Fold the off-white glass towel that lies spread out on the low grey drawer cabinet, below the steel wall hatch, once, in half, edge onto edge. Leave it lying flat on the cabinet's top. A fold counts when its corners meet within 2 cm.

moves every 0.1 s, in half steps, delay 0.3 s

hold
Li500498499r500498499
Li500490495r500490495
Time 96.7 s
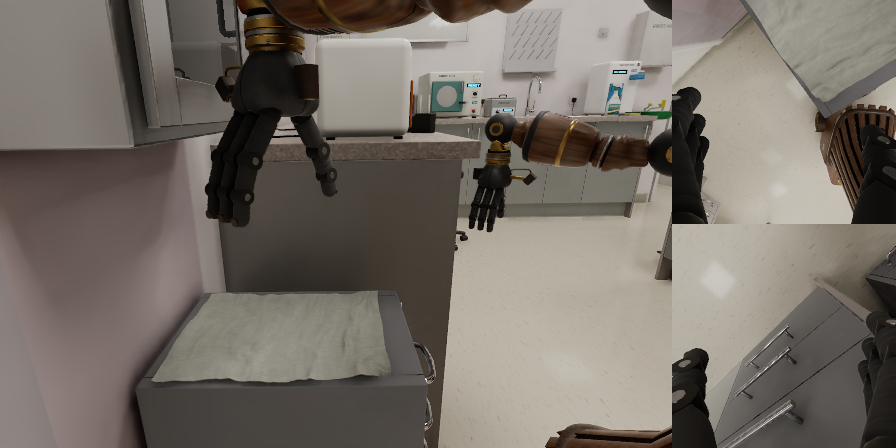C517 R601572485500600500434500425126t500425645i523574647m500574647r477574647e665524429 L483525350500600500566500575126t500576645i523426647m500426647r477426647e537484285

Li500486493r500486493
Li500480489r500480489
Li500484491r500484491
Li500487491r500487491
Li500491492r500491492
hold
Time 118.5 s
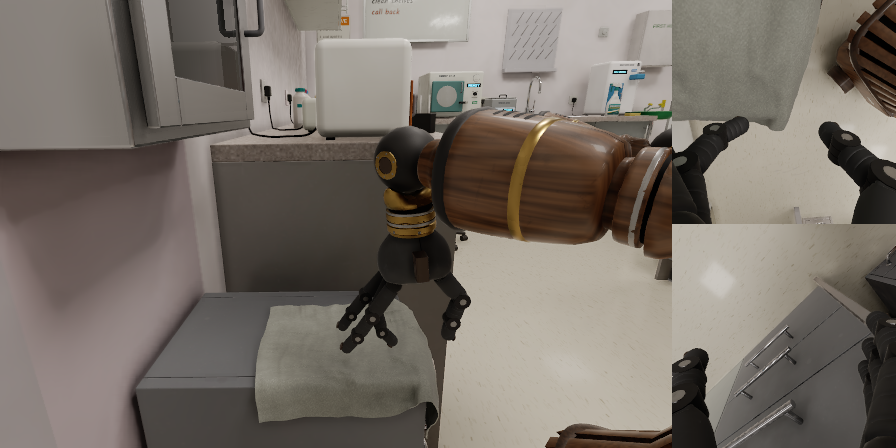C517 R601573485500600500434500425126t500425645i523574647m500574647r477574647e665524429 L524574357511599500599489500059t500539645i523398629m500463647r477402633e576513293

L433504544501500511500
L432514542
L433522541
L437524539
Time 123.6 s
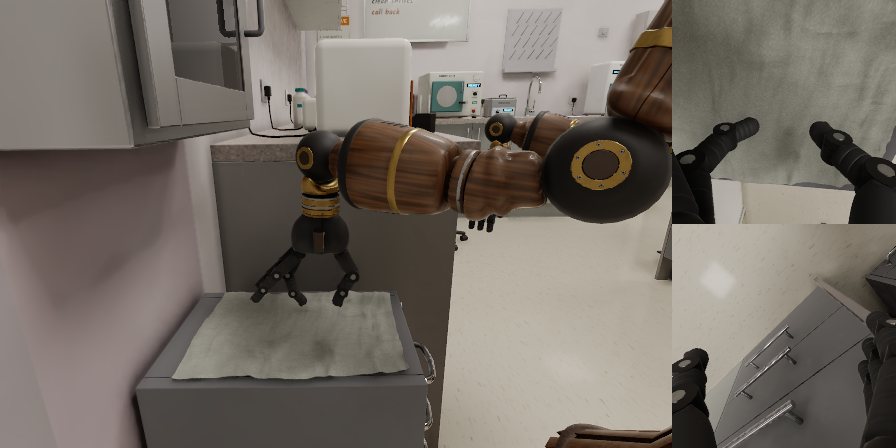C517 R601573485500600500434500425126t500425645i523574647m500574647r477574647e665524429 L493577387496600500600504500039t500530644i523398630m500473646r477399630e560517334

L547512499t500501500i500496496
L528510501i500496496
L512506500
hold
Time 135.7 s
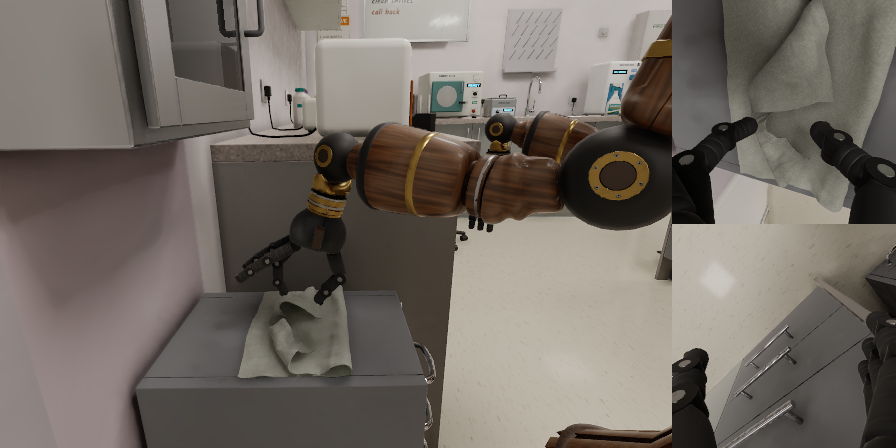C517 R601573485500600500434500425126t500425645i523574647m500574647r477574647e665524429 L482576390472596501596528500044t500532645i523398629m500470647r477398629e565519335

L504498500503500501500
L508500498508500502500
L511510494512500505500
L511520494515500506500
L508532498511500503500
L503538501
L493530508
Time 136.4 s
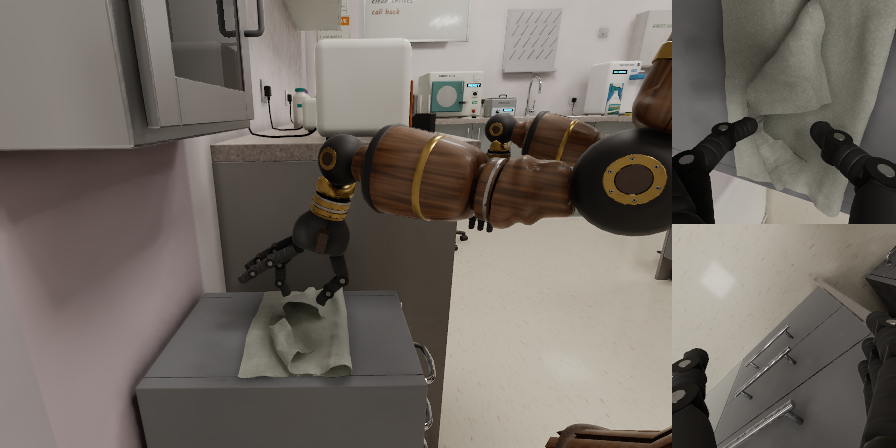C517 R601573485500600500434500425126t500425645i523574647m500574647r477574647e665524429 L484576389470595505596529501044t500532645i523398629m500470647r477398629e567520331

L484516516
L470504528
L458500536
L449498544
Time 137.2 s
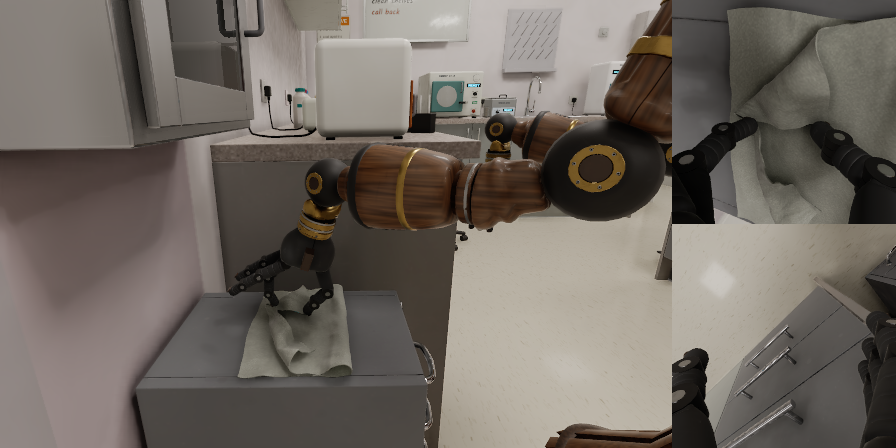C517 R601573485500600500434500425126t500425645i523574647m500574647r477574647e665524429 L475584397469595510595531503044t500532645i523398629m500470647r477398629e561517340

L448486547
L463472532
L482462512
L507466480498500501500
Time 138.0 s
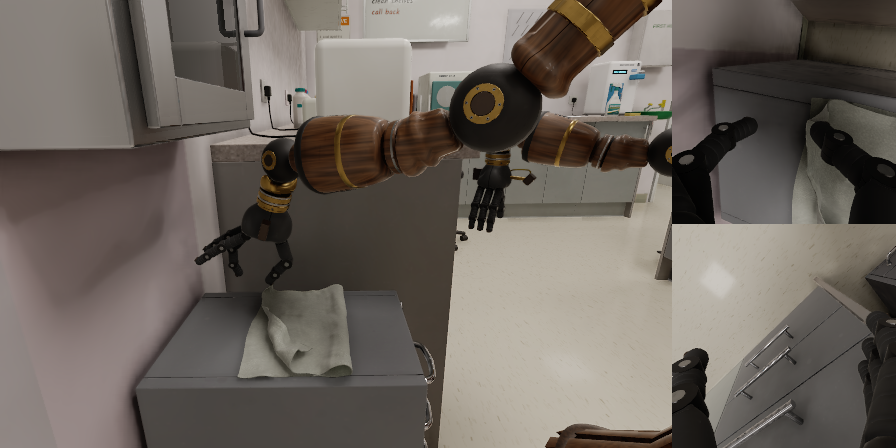C517 R601573486500600500434500425126t500425645i523574647m500574647r477574647e665524429 L458577412469595509595531503044t500532645i523398629m500470647r477398629e545504358

L559500416493500499500
L557502416493500499500
L554504420495500498500
L545512432495500498500
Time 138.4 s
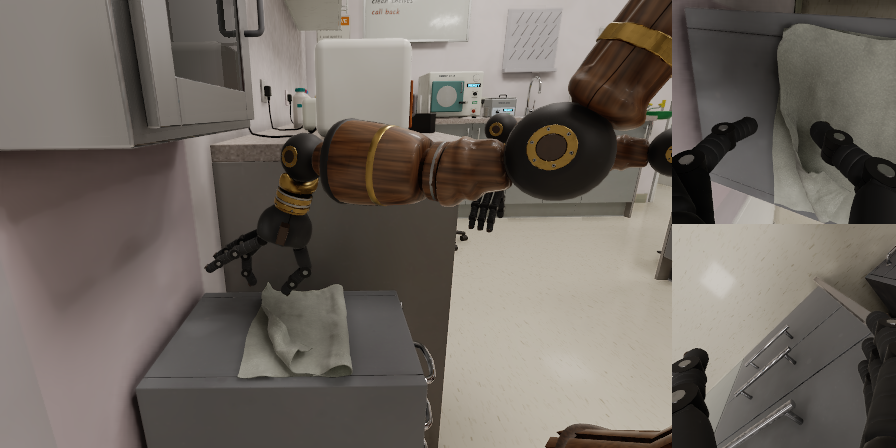C517 R601573485500600500434500425126t500425645i523574647m500574647r477574647e665524429 L469575396469595506595531501044t500532645i523398629m500470647r477398629e556515341

L535524447
L519534469
L506538485498500501500
L492528490
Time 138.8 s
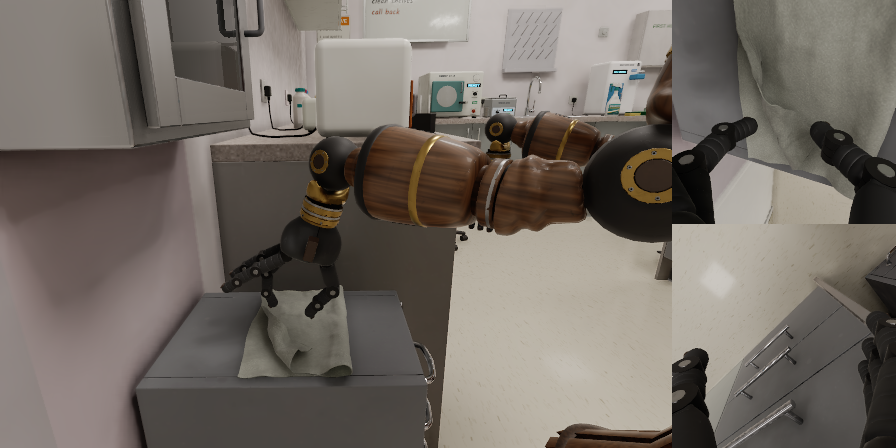C517 R601573485500600500434500425126t500425645i523574647m500574647r477574647e665524429 L480577378469595501595531500044t500532645i523398629m500470647r477398629e565519323

L479514486
L464504476
L451500465
L441498459
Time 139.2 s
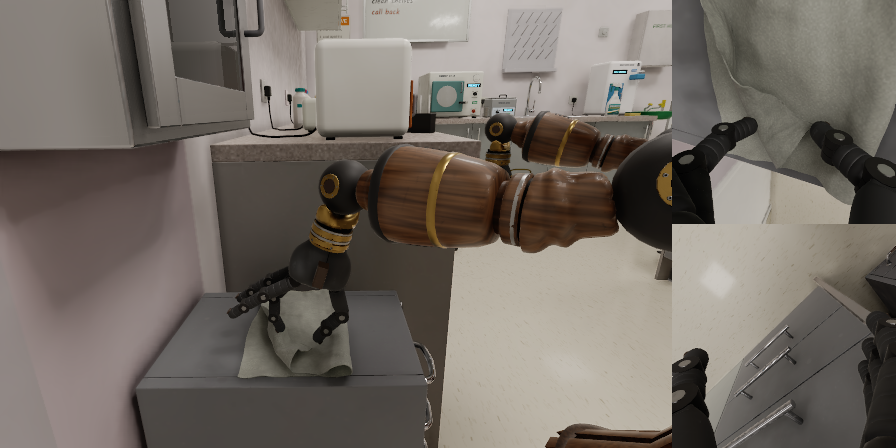C517 R601573486500600500434500425126t500425645i523574647m500574647r477574647e665524429 L482584373469595500595531499044t500532645i523398629m500470647r477398629e567519320

L436496458
L435492456
L439486458
L455474468
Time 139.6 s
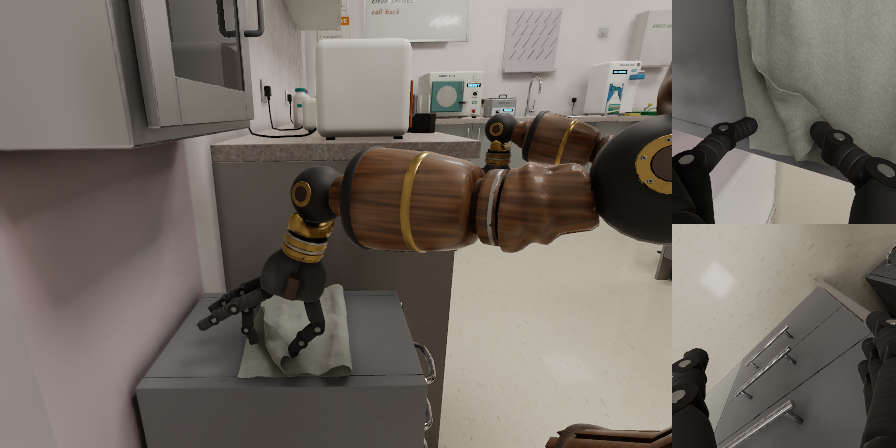C517 R601573485500600500434500425126t500425645i523574647m500574647r477574647e665524429 L472584366469595500595531499044t500532645i523398629m500470647r477398629e560516318

L471464480
L483464489
L495472496
hold
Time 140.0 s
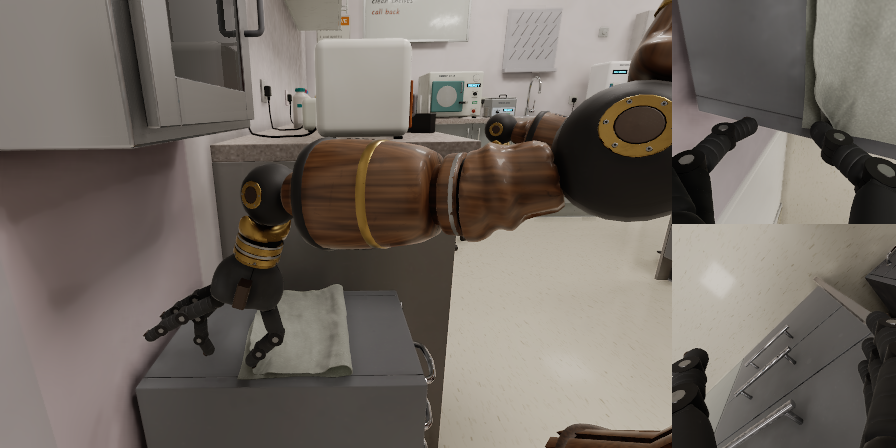C517 R601573485500600500434500425126t500425645i523574647m500574647r477574647e665524429 L459581358469595500595531500044t500532645i523398629m500470647r477398629e550510315

L502496499
L500500500
hold
L501500502
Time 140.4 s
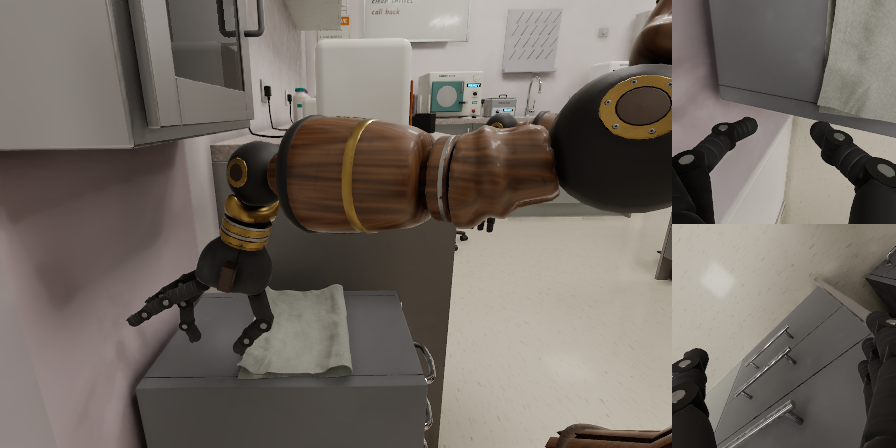C517 R601573485500600500434500425126t500425645i523574647m500574647r477574647e665524429 L457575356469595500595531499044t500532645i523398629m500470647r477398629e548509313

L503504510
L504510520
L506520531
L507528537
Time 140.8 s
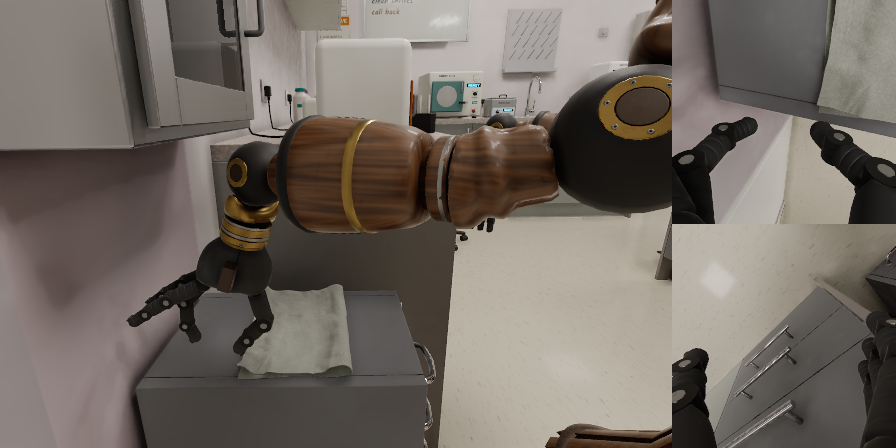C517 R601573485500600500434500425126t500425645i523574647m500574647r477574647e665524429 L457576357469595500595531499044t500532645i523398629m500470647r477398629e548509313

L505530529
L498526513
L492518493
L487510480
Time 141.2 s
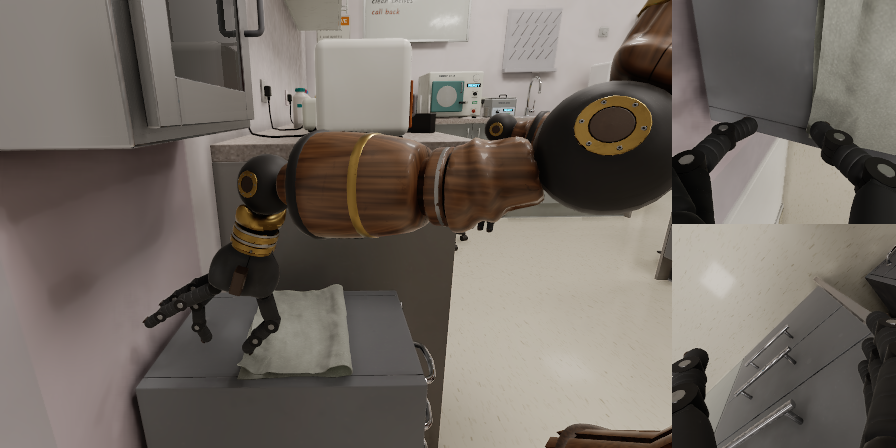C517 R601573486500600500434500425126t500425645i523574647m500574647r477574647e665524429 L458581364469595501595531499044t500532645i523398629m500470647r477398629e549511320

L487506475
L489504481
L495504487
L499502494
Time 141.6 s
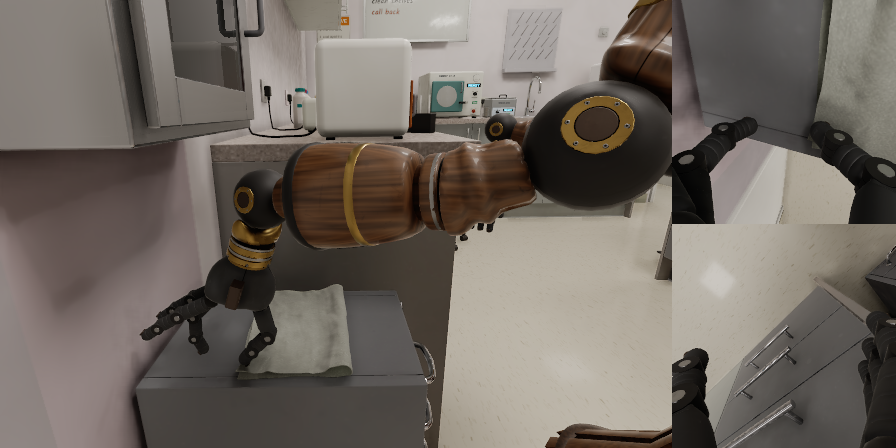C517 R601573485500600500434500425126t500425645i523574647m500574647r477574647e665524429 L456585362469595500595531500044t500532645i523398629m500470647r477398629e548510322

L499504498
hold
hold
hold
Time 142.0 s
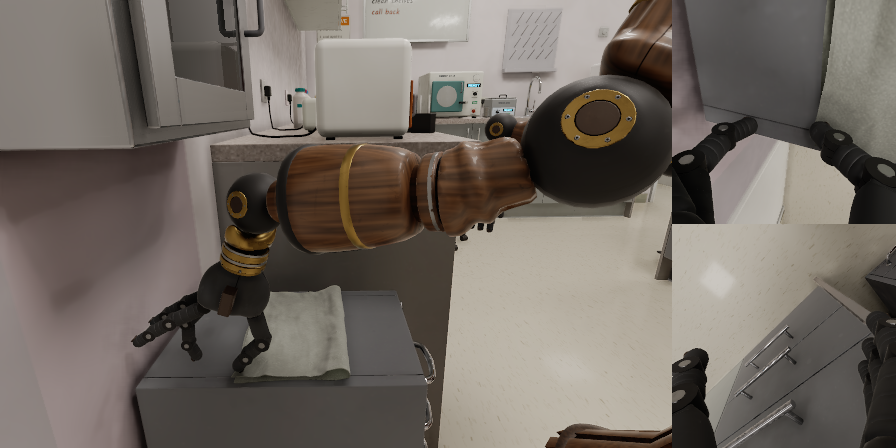C517 R601573485500600500434500425126t500425645i523574647m500574647r477574647e665524429 L455585359469595500595531499043t500531645i523398629m500470647r477398629e547510321

Lt500502501
L500500500
L500494500
L503486501
L504474507
L509466516t500499500
L513466536t500499500
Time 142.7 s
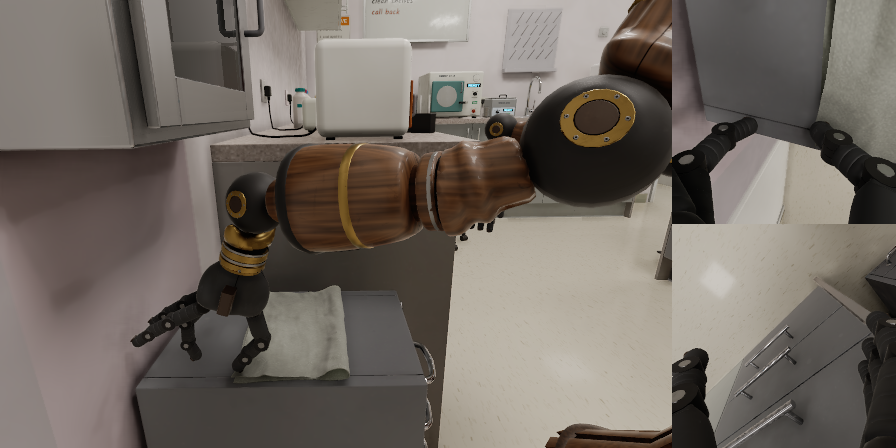C517 R601573485500600500434500425126t500425645i523574647m500574647r477574647e665524429 L455585359469595500595531499044t500532645i523398629m500470647r477398629e547510321

L517472557
L518480575504500500500
L519488585507500501500
L517492593510500501500
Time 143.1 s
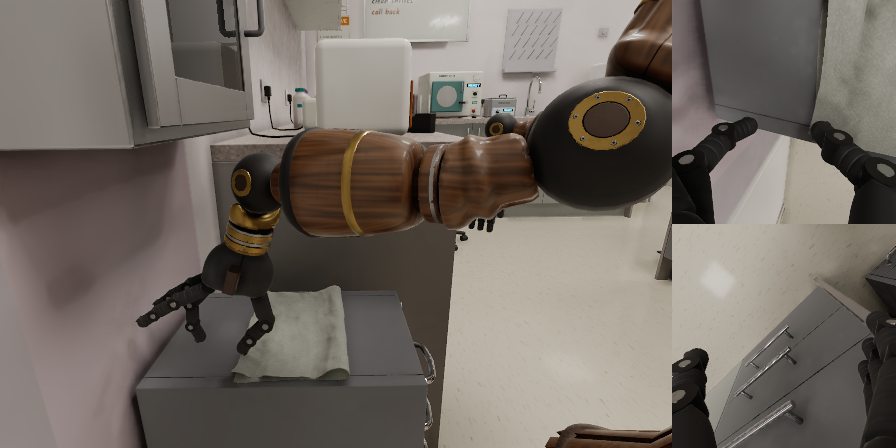C517 R601572485500600500434500425126t500425645i523574647m500574647r477574647e665524429 L457578363469595500595531499045t500532645i523398629m500470647r477398629e548510321

L514496597513500502500
L510500597514500504500
L507504592511498503500
L500508580508500502500
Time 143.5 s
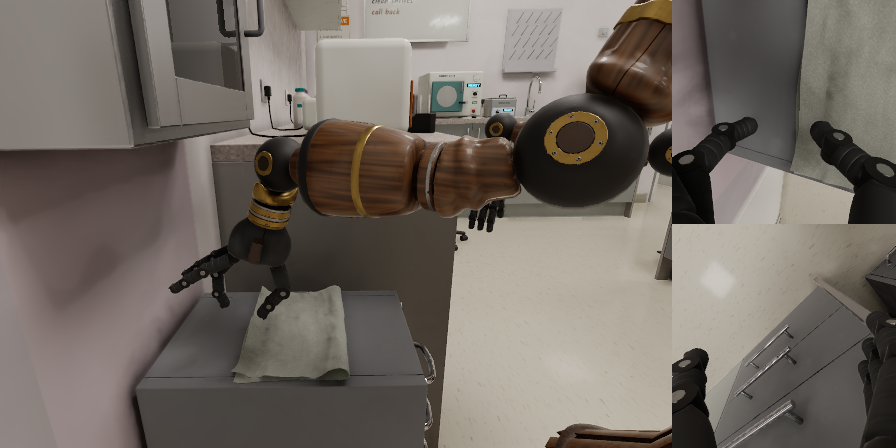C517 R601573485500600500434500425126t500425645i523574647m500574647r477574647e665524429 L461575382468595505595532501044t500532645i523398629m500470647r477398629e551512332

L495512566505500502500
L495510546503500501500
L496506525
L499504510
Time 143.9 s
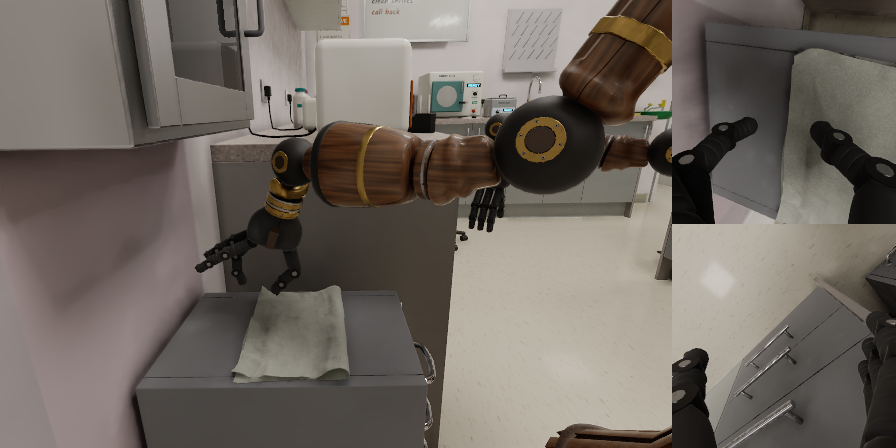C517 R601573486500600500434500425126t500425645i523574647m500574647r477574647e665524429 L462576402466593513594533504044t500532645i523398629m500470647r477398629e551512346

L499500503
hold
hold
L495504498
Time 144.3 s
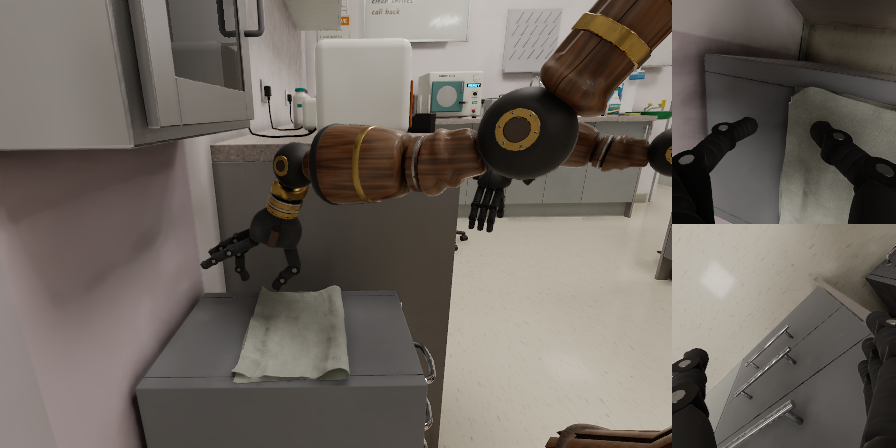C517 R601573485500600500434500425126t500425645i523574647m500574647r477574647e665524429 L461578409466593514594534504044t500532645i523398629m500470647r477398629e550510352

L486510496
L480516497
L478522501
L481520511
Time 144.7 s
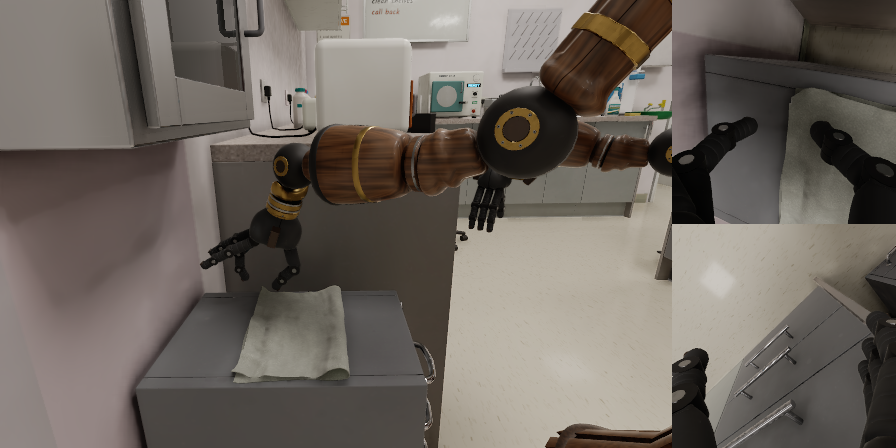C517 R601573485500600500434500425126t500425645i523574647m500574647r477574647e665524429 L461579409466593514594534504044t500532645i523398629m500470647r477398629e549509352

L484512520
L488506527
L490502528
L495502523
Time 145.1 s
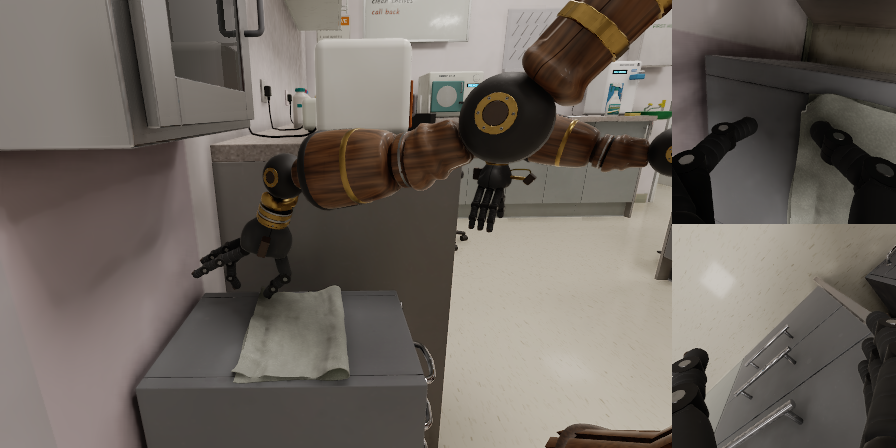C517 R601573485500600500434500425126t500425645i523574647m500574647r477574647e665524429 L456583410466593514594534504044t500532645i523398629m500470647r477398629e545505356

L495504516
L498506508
L499506503
hold
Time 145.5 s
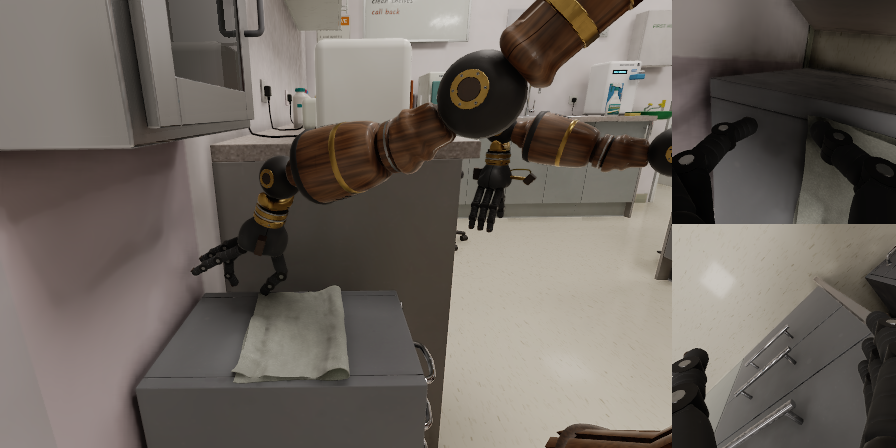C517 R601573486500600500434500425126t500425645i523574647m500574647r477574647e665524429 L454584416466593514594534504044t500532645i523398629m500470647r477398629e540498364

hold
Lt500502500
hold
hold
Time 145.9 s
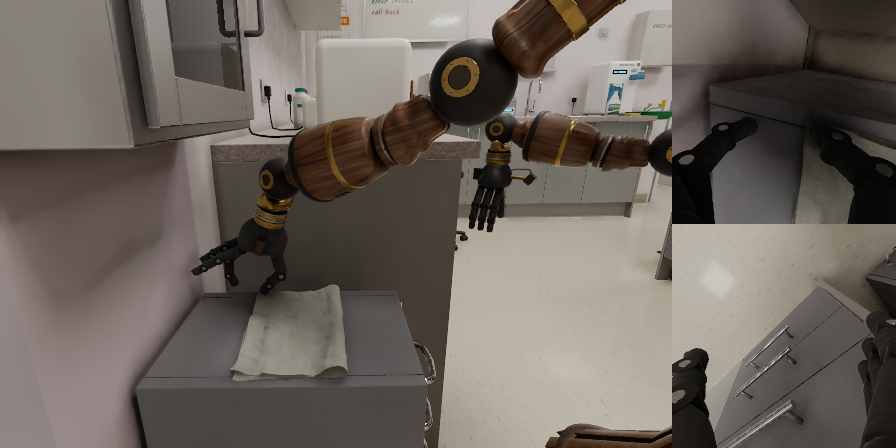C517 R601573485500600500434500425126t500425645i523574647m500574647r477574647e665524429 L453585417466593514594534504043t500530645i523398629m500470647r477398629e538496366

hold
Lt500503500
hold
L502502499
L502498499t500503501
L502490499
L501478497
L507466492t500500501
L519462485t500499500
L533462473
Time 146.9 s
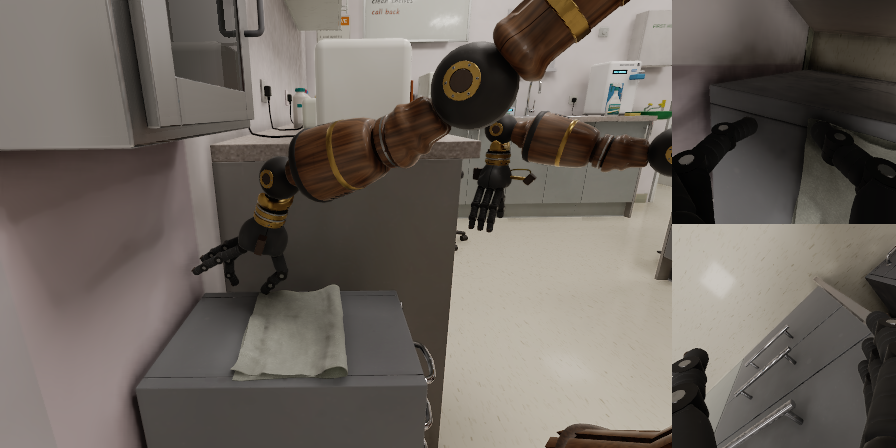C517 R601573486500600500434500425126t500425645i523574647m500574647r477574647e665524429 L454584417466593514594534504045t500533645i523398629m500470647r477398629e539497365

L546462463
L559466454499500494500
L567472447497500490500
L572476445496500489500t500499500
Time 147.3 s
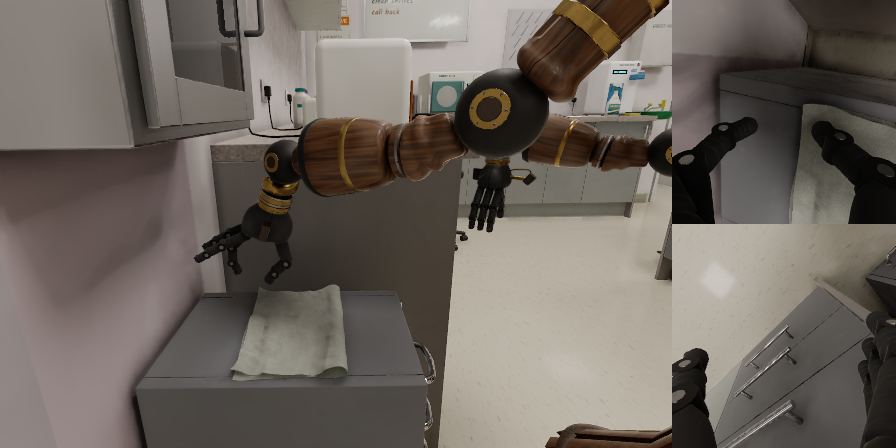C517 R601573486500600500434500425126t500425645i523574647m500574647r477574647e665524429 L458576413466593514594534504045t500533645i523398629m500470647r477398629e546506357

L576478443494502485500
L576480443493502483500
L576480443493500483500
L578482442493500483500
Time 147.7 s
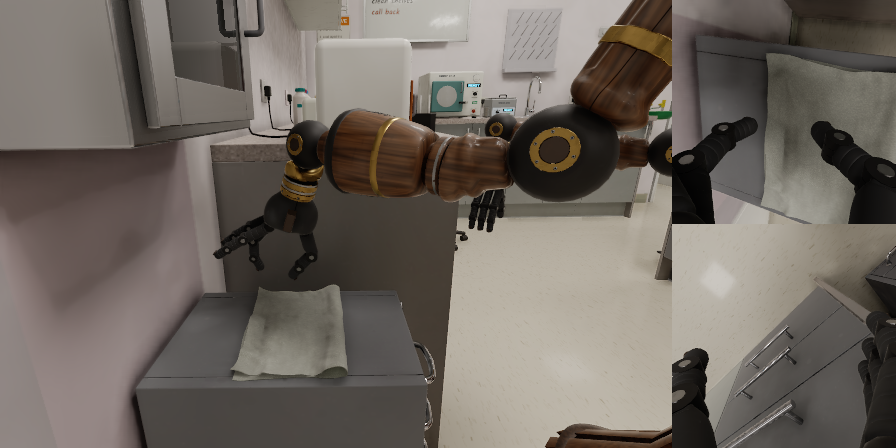C517 R601573485500600500434500425126t500425645i523574647m500574647r477574647e665524429 L472570402471595512596529504045t500532645i523398629m500470647r477398629e557515343

L577482440493502483500
L578480442493502483500
L576480443493500483500
L572482445493500483500
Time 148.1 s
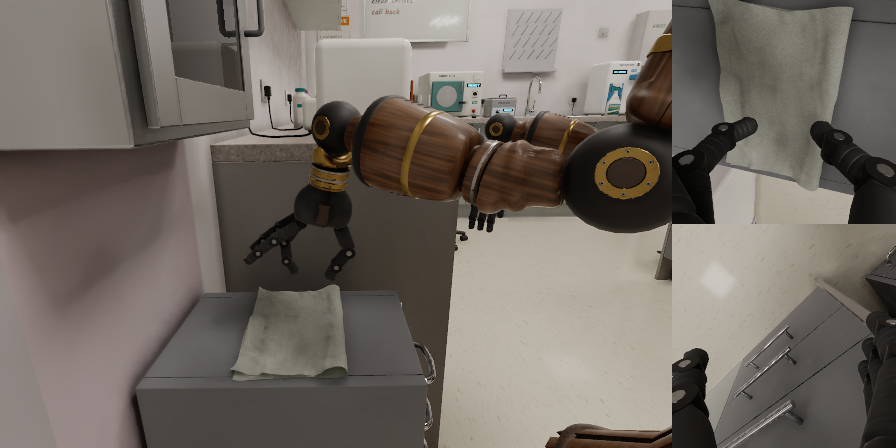C517 R601573485500600500434500425126t500425645i523574647m500574647r477574647e665524429 L489565389482598508598518502044t500532645i523398629m500470647r477398629e564519329

L567484447494502485500
L551488461495502487500
L534492475495500491500
L516496487
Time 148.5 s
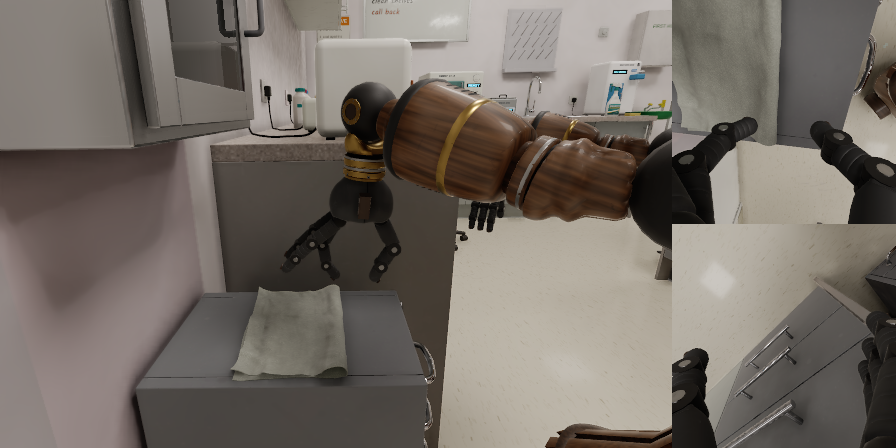C517 R601573485500600500434500425126t500425645i523574647m500574647r477574647e665524429 L506561377493600503600507500044t500532645i523398629m500470647r477398629e569519315

hold
hold
hold
hold
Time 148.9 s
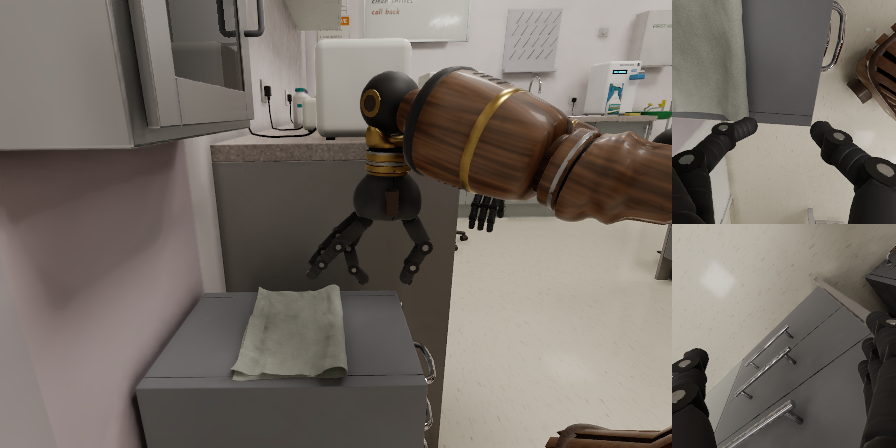C517 R601573485500600500434500425126t500425645i523574647m500574647r477574647e665524429 L515559370499600500600501499044t500532645i523398629m500470647r477398629e571517307

hold
hold
hold
hold
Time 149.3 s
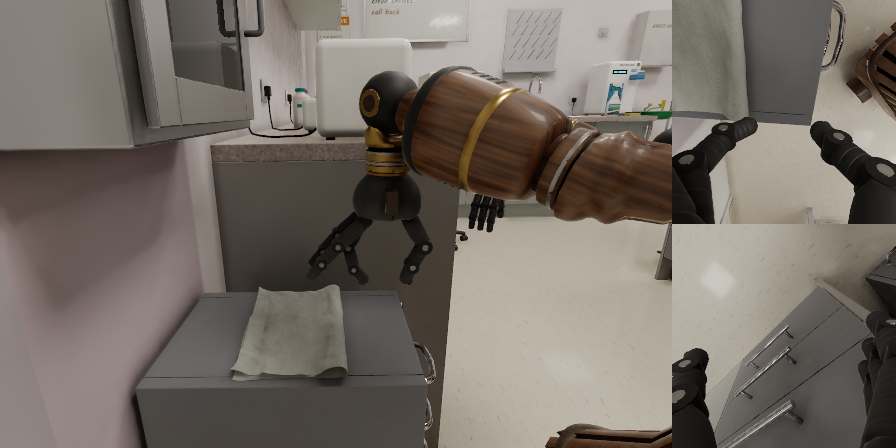C517 R601573485500600500434500425126t500425645i523574647m500574647r477574647e665524429 L514559370500600500600500500044t500532645i523398629m500470647r477398629e571517307

hold
hold
hold
hold
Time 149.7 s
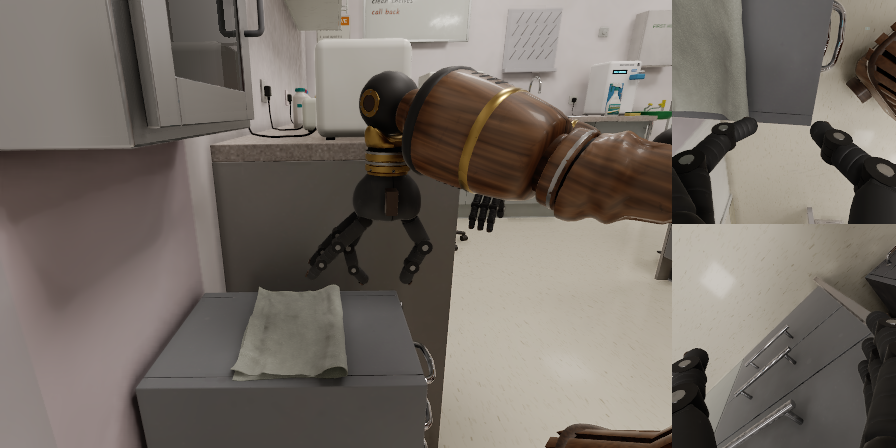C517 R601573485500600500434500425126t500425645i523574647m500574647r477574647e665524429 L514559370500600500600500500044t500532645i523398629m500470647r477398629e571517307

hold
hold
hold
hold
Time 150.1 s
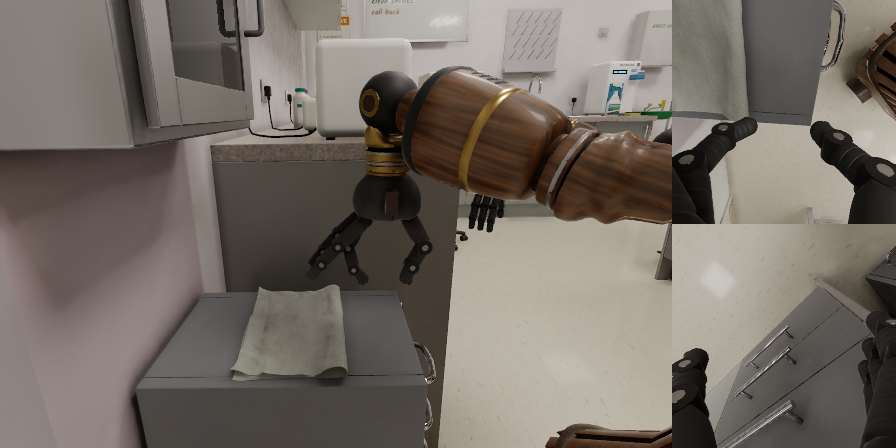C517 R601573485500600500434500425126t500425645i523574647m500574647r477574647e665524429 L514559370500600500600500500044t500532645i523398629m500470647r477398629e571517307

done
